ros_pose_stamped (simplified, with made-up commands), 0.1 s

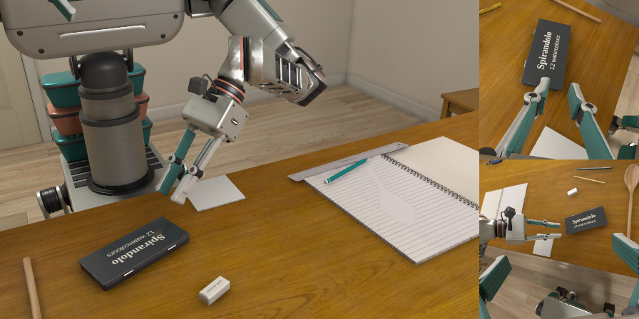R 484 -159 322, 48 49 -73, 37 -87 -34, 144. L 576 9 69, 23 -66 -72, -94 -33 1, 31. Camera 1237 -168 480, -80 37 -47, 43 90 -2
right_pose: {position: {x: 0.4838, y: -0.1585, z: 0.3221}, orientation: {x: -0.921, y: -0.130, z: -0.291, w: 0.223}}
right_gripper: {position: 0.1439}
left_pose: {position: {x: 0.5756, y: 0.0085, z: 0.0685}, orientation: {x: 0.758, y: -0.534, z: 0.304, w: 0.220}}
left_gripper: {position: 0.0307}

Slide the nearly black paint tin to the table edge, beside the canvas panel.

right_pose: {position: {x: 0.4839, y: -0.1586, z: 0.3218}, orientation: {x: -0.921, y: -0.130, z: -0.290, w: 0.224}}
left_pose: {position: {x: 0.6092, y: -0.0372, z: 0.0675}, orientation: {x: 0.740, y: -0.548, z: 0.312, w: 0.232}}
